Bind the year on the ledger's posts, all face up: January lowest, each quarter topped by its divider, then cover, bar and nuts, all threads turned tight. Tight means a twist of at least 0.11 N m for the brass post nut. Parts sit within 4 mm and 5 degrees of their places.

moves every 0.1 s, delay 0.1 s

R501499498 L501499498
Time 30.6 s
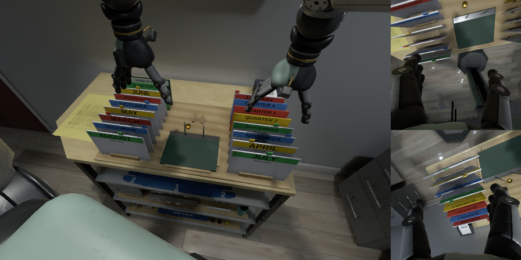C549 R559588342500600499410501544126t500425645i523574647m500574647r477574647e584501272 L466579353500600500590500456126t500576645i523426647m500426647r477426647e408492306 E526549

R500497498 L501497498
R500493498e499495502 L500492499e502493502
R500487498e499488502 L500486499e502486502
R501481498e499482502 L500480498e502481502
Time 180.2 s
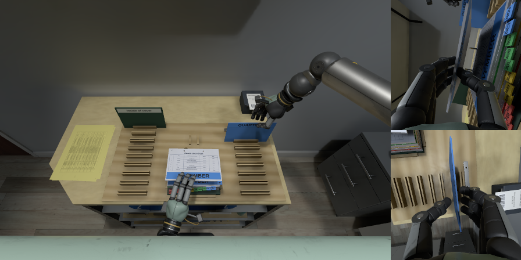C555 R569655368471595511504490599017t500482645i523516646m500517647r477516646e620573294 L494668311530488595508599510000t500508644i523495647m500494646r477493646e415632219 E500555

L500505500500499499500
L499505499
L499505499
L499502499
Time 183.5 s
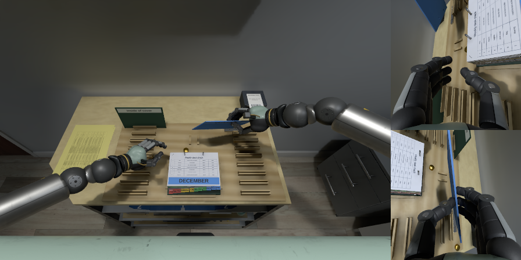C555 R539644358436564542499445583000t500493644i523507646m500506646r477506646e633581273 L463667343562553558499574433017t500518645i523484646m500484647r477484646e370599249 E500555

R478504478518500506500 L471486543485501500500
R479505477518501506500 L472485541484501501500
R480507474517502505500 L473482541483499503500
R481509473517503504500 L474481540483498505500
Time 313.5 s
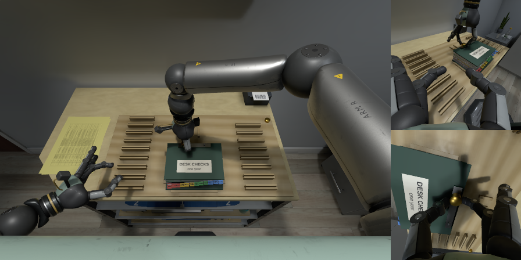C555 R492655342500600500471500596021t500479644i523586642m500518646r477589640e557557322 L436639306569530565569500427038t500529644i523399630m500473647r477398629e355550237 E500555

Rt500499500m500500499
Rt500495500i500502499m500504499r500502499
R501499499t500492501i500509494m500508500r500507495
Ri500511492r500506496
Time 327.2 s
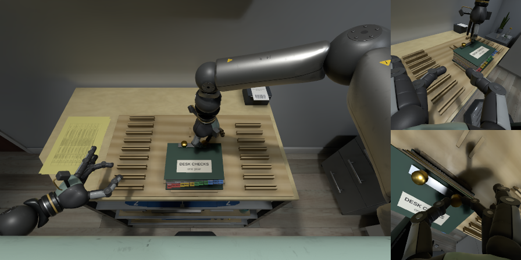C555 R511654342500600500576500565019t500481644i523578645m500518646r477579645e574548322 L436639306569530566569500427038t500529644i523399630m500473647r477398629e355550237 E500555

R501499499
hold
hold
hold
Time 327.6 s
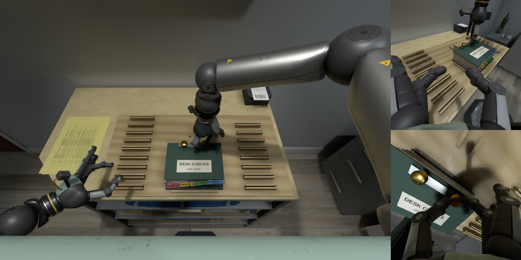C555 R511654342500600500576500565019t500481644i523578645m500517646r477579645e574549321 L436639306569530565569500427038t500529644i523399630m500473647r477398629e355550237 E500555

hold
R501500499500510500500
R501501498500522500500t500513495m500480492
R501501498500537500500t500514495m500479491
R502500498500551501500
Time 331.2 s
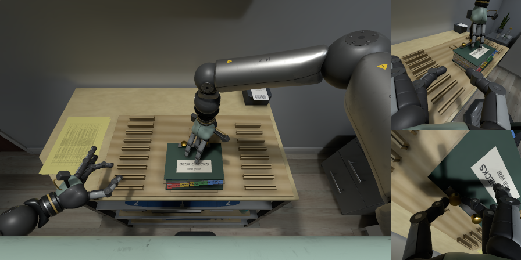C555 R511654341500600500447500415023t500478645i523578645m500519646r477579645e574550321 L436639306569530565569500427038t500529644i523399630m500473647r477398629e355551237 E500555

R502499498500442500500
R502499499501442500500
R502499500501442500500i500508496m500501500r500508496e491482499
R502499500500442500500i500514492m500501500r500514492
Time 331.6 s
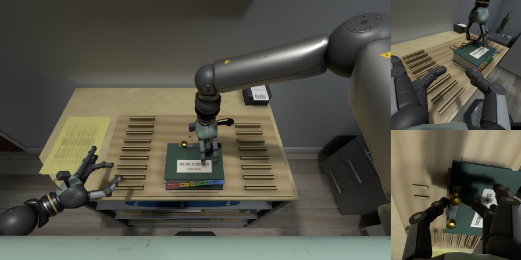C555 R511654341500600500531500405026t500476645i523578645m500520646r477579645e571543322 L436639306569530566569500427038t500529644i523399630m500473647r477398629e355550237 E500555

R501499499500442500500i500517489m500502500r500513492
R501499499500443500500i500513491r500511493
R501499500500442500500i500511492r500510493
R501499500500442500500r500509493e486484498
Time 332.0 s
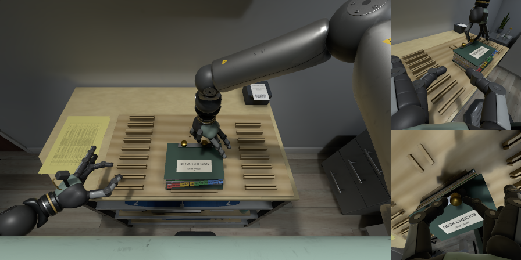C555 R512654342501600500596499473028t500476645i523596634m500522646r477595636e565534321 L436639306569530566569500427038t500529644i523399630m500473647r477398629e355550237 E500555

R501499500501441501500i500505496
R501499499501443500500r500503497e492491498
R500500499500444500500
R500499499500444500500i500501499
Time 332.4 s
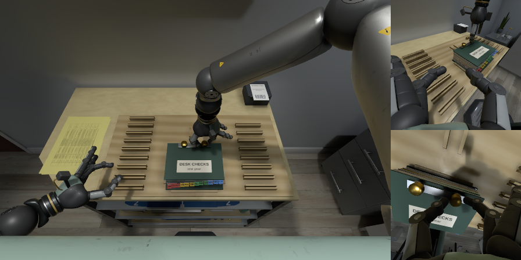C555 R512654342500600500588500547029t500476645i523601630m500522646r477601630e562530320 L436639306569530565569500427038t500529644i523399630m500473647r477398629e356550237 E500555

R501499499500445500500r500503497
R501499499500464500500
hold
hold
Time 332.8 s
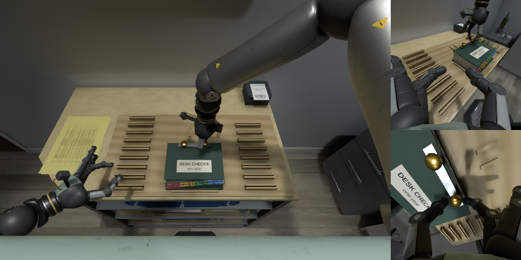C555 R511654342500600499534500594029t500476645i523602629m500522646r477600632e557525319 L436639306569530566569500427038t500529644i523399630m500473647r477398629e356550237 E500555

hold
R501500499500510500500t500504500m500498501r500503497e506508503
R501499499500521500500t500506500m500496501e515515505
R502499499500535500500m500496500e523524506
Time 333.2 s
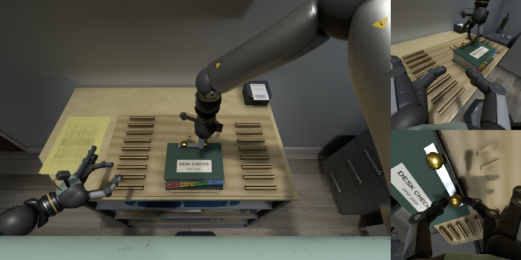C555 R511654342500600499538500593028t500476645i523602629m500522646r477600632e558526319 L436639306569530566569500427038t500529644i523399630m500473647r477398629e356550237 E500555

R502500498500547500500t500505500m500494500r500503497
R502500498500553500500t500505498i500499501m500493497r500503498
R502499499500554500500t500511495i500495504m500483493r500500499
R501499499500553500500t500517492i500494505m500475488r500496503
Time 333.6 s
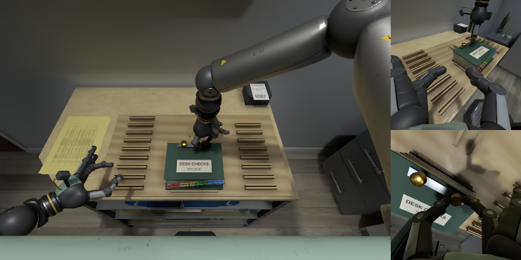C555 R511654341500600499586500551021t500480646i523602629m500519647r477600632e566535321 L436639306569530565569500427038t500529644i523399630m500473647r477398629e355550237 E500555

R501499499500553500500i500494505r500494505
R501499498500554500500t500517493i500494505m500475489r500494505
R501498498500553500500i500493505r500494505
R501498498500552500500i500493505r500493505
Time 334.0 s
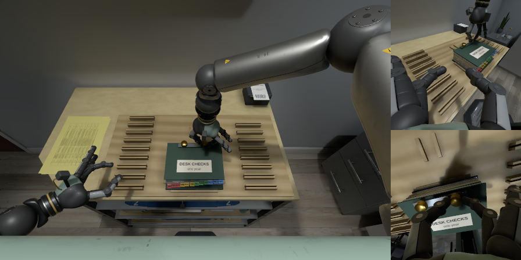C555 R512654341500600500596500472018t500481645i523595635m500518646r477595636e571542321 L436639306569530565569500427038t500529644i523399630m500473647r477398629e356550237 E500555

R501499498500553500500i500493504r500494504e502511500
R501499498500553500500i500493504r500497502
R501498498500554500500i500493504m500476489r500497501e504510501
R500498498500554500500i500493504r500497501
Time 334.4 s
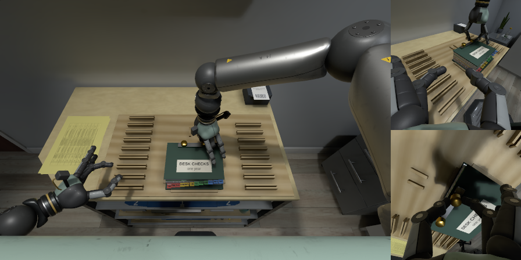C555 R511654341500600500547500412018t500481645i523587641m500517646r477588640e574547321 L436638305569530565569500427038t500529644i523399630m500473647r477398629e356549237 E500555

R500499498500553500500i500494503r500497502
R500499498500553501500r500494503
R500498498500553501500e499504501
R500498498500553500500i500498501r500498501e496498501
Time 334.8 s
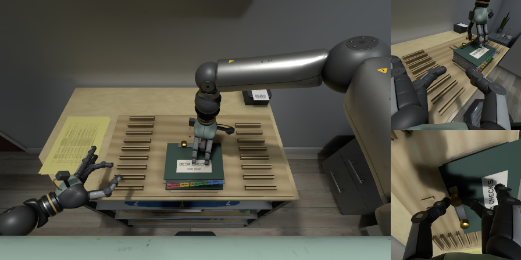C555 R511654341500600500468500405018t500481645i523580644m500517646r477584642e576554321 L436639305569530565569500427038t500529644i523399630m500473647r477398629e355550237 E500555

R499499498500550500500r500497501
R500499498500531501500
R500498498500511501500
hold
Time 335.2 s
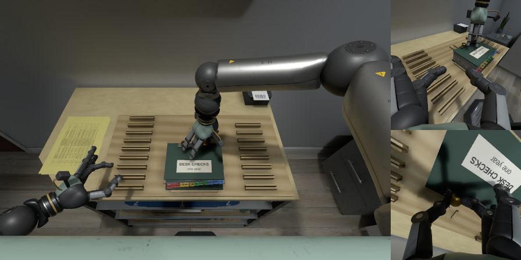C555 R511654341500600500416500445018t500481645i523578645m500517646r477579645e576555321 L436639305569530565569500427038t500529644i523399630m500473647r477398629e355550237 E500555

hold
R500498498500496500500t500513495m500482493
R500498499500491500500t500505499m500494498
R500499499500482500500t500499500m500501500
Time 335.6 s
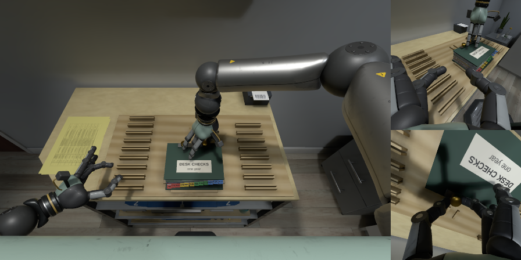C555 R511654341500600500416500446019t500481645i523578645m500517646r477578645e576555321 L436639305569530565569500427038t500529644i523399630m500473647r477398629e355550237 E500555

R500499498500471500500e495490501
R500499498500457500500
R500499499500447500500t500500499m500501500
R501499499500443500500t500498499m500503500
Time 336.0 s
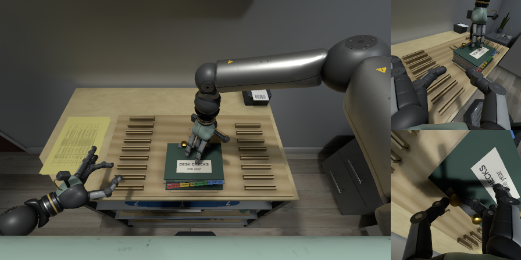C555 R511655341500600500447500415023t500478645i523578645m500519646r477578645e574552321 L436640306569530566569500427038t500529644i523399630m500473647r477398629e355551237 E500555

R502499499500443501500
R502499499500443500500e493482500
R502499499501442500500t500499500i500509495r500509495
R501499499501443500500i500514492m500501500r500516491
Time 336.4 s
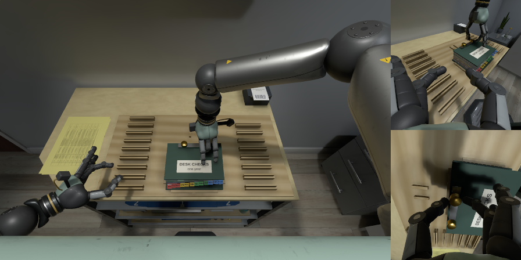C555 R511654341500600499530499405027t500477644i523578645m500521646r477578645e572545321 L436639306569530565569500427038t500529644i523399630m500473647r477398629e355550237 E500555

R501499499500441500500i500516490r500517490
R502499500500442500500i500515490r500514490
R502499500500442500500i500511492r500509493e489483499
R501499499500443500500i500507494r500506495
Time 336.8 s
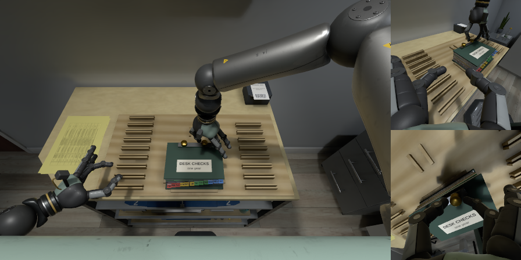C555 R512653342500600500593500462028t500476644i523595635m500522646r477596635e569538321 L436638306569530566569500427038t500529644i523399630m500473647r477398629e355549237 E500555

R500499500501442500500i500504497r500504497
R501500499501442500500
R501499499500442500500i500501499e492490498
R501499499500443500500
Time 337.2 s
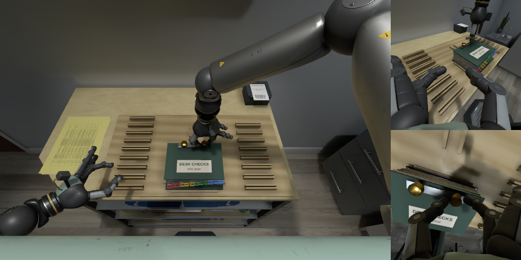C555 R512654342500600500588500547028t500476644i523603629m500522646r477603629e563531320 L436639306569530565569500427038t500529644i523399630m500473647r477398629e356550237 E500555

R501499500500446500500i500500499
R500499500500466500500i500502498
R500499499500488500500i500502498
hold
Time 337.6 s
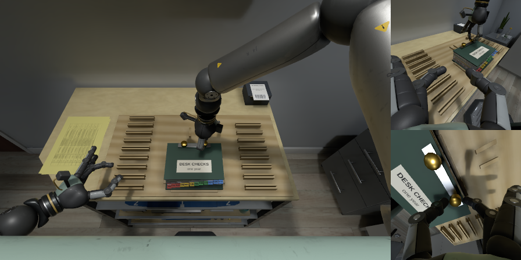C555 R511654342500600500535500594028t500476644i523599632m500522646r477603629e559527319 L436639306569530566569500427038t500529644i523399630m500473647r477398629e355550237 E500555

hold
R501500499500510501500t500501500i500504496m500499500
R501500499500522501500t500504500i500505496m500496500
R502499499500536500500e517521505
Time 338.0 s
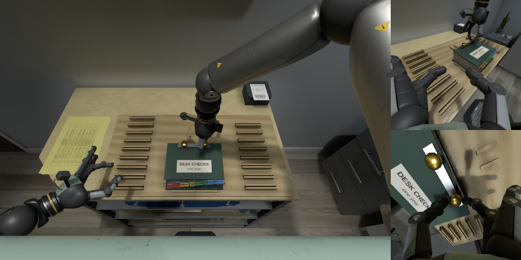C555 R511654342500600500539500592028t500476644i523598633m500522646r477603629e560528319 L436639306569530566569500427038t500529644i523399630m500473647r477398629e356550237 E500555

R501499498500547500500t500504500m500496500
R502500499500551500500t500499500m500499500
R502500499500553500500t500505498i500500499m500490496r500499501
R501499499500554500500t500512496i500497503m500481493r500496504
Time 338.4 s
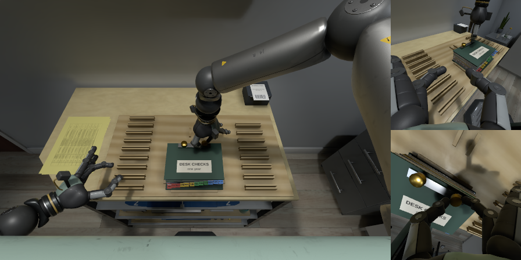C555 R511654342500600500591500540023t500478645i523601630m500519647r477603629e568538321 L436639306569530565569500427038t500529644i523399630m500473647r477398629e355551237 E500555

R501499498500553500500t500517494i500494505m500476490r500492506
R501499498500553501500i500494505m500478490r500493506
R500499498500553501500t500517494i500493505m500477490r500494505
R500499498500552500500r500493505
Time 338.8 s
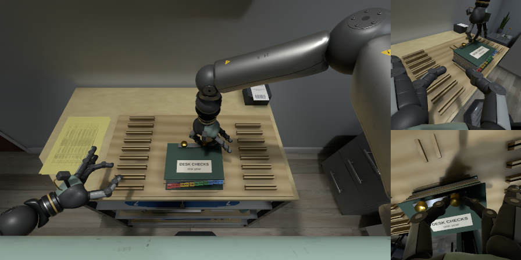C555 R512655342500600500596500471019t500480644i523596635m500517646r477596635e572543321 L436639306569530565569500427038t500529644i523399630m500473647r477398629e355550237 E500555

R500499498499553500500t500516494i500496503e500509500
R500499498499553500500i500495503
R500499498500553500500r500496503
R500499498500553500500i500498501r500495503e503512500 Le499501500
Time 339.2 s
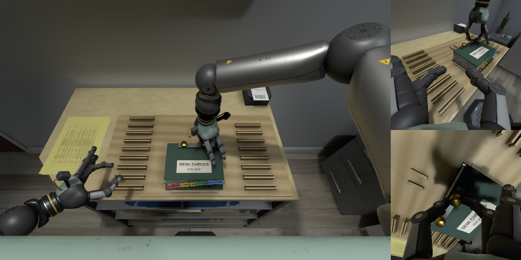C555 R511655341500600499537499407019t500480644i523588641m500517646r477589640e574550321 L436640306569530565569500427038t500529644i523399630m500473647r477398629e355551237 E500555

R500499499500554500500i500497501r500497502
R500499499500553500500i500497502r500500499
R500499499500553501500i500496502r500500499e500508501
R500499499500554501500i500496502r500499501e498498501
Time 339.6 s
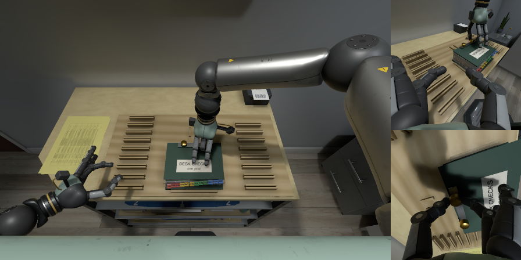C555 R511654341500600500468500405019t500480644i523585642m500517646r477585642e575553321 L436639306569530565569500427038t500529644i523399630m500473647r477398629e355550237 E500555

R500499499500550500500i500498501r500495503e496496501
R500499499500530500500i500498501r500496502
R500499499500511500500i500498501r500501499
Rr500500499
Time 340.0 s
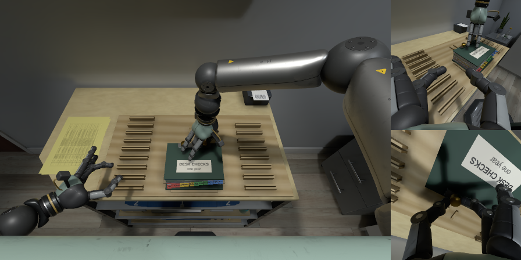C555 R511654341500600500416500445019t500480644i523582644m500517646r477582644e575553321 L436639306569530565569500427038t500529644i523399630m500473647r477398629e355550237 E500555

Rr500498501
Rt500512495m500482493r500498501
R500499499500496500500t500504499m500494498r500501500
R501499499500492500500t500499500i500501500m500501500r500502499
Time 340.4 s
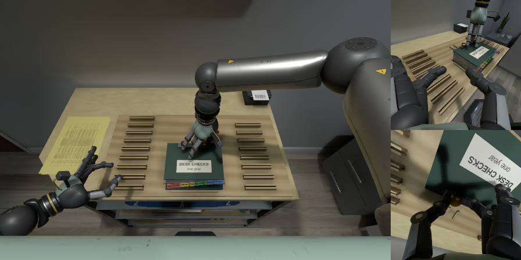C555 R511654341500600499416500446019t500480645i523580645m500517646r477581644e575554321 L436639306569530566569500427038t500529644i523399630m500473647r477398629e355550237 E500555

R501499499501482500500
R501499499501470500500m500501500
R501499499500457500500t500499500i500499500
R501499499500447500500t500498500m500502500e494485501
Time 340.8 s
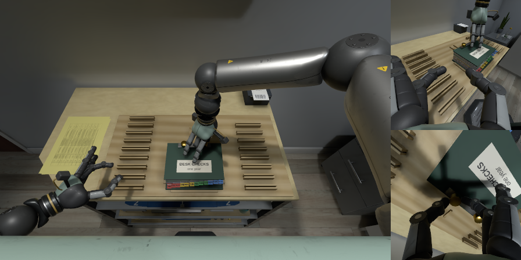C555 R511654341500600500439500421023t500478645i523581644m500519646r477583643e575552321 L436639306569530566569500427038t500529644i523399630m500473647r477398629e355550237 E500555

R502499499500444500500
R502499499500442500500
R502499499500442500500i500507496m500501500r500505497
R502499499500442500500i500514492m500501500r500512492e491484500
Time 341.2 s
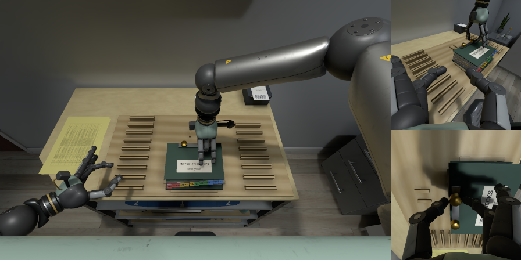C555 R511654341500600500520500402026t500476645i523580644m500521646r477583643e572546322 L436639306569530566569500427038t500529644i523399630m500473647r477398629e355550237 E500555

R501499499501443500500i500514492m500501500r500513491
R501499499501442500500i500512491m500501500r500512491
R501500499500441500500i500507494m500501500r500509493e488482498
R501499500500442500500i500507493
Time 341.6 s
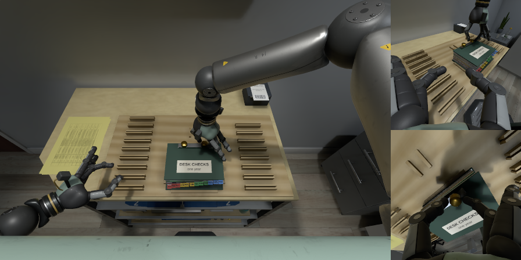C555 R512655342500600500588500453027t500476645i523595635m500522646r477597633e569539321 L436640306569530565569500427038t500529644i523399630m500473647r477398629e355551238 E500555

R501499500500443500500i500509493
R501499500500443500500r500502499
R501499499500444500500i500504496e492493499
R501499499500445500500
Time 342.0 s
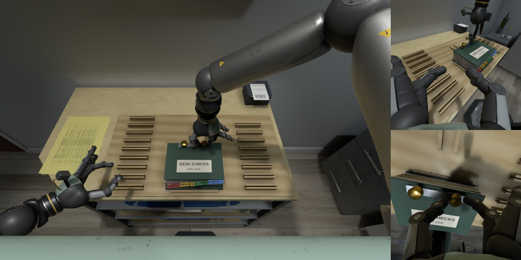C555 R512654342501600500593500538028t500476645i523602630m500522646r477602629e563531320 L436639306569530566569500427038t500529644i523399630m500473647r477398629e356550237 E500555

R501500499500444501500
R500499499501445501500
R500499499501464500500i500501500
R501499500500487500500
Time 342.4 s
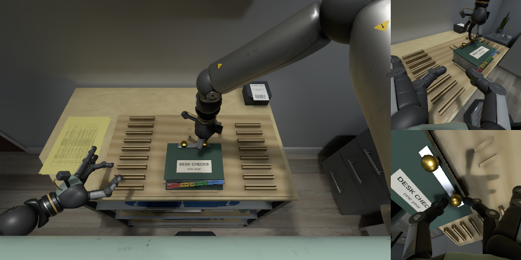C555 R511654342500600500538500593028t500476645i523602629m500522646r477602629e559527319 L436639306569530566569500427038t500529644i523399630m500473647r477398629e355550237 E500555

R501499499500498500500
hold
R501499499500501500500t500501500m500499500
R501499499500509500500t500505500m500496500
